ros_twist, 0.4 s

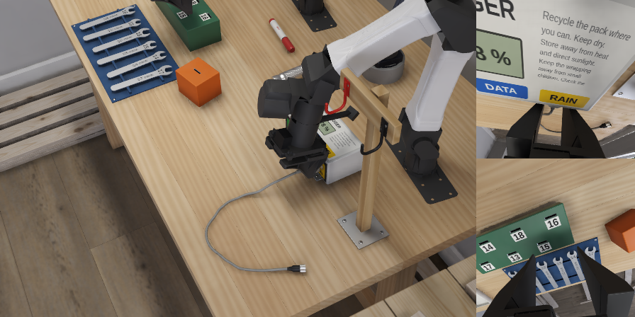R 397 -292 121, 6 4 -100, 1 100 4, 75. L 294 252 37, 26 5 -96, -15 99 1, 31. Camera 636 1069 1068, -16 -65 -75, -95 31 -7

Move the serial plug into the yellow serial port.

right_twist: {linear: {x: 0.000, y: 0.000, z: 0.000}, angular: {x: 0.00, y: 0.00, z: 0.00}}
right_gripper: {position: 0.075}
left_twist: {linear: {x: -0.005, y: -0.003, z: 0.000}, angular: {x: 0.00, y: 0.01, z: -0.02}}
left_gripper: {position: 0.050}
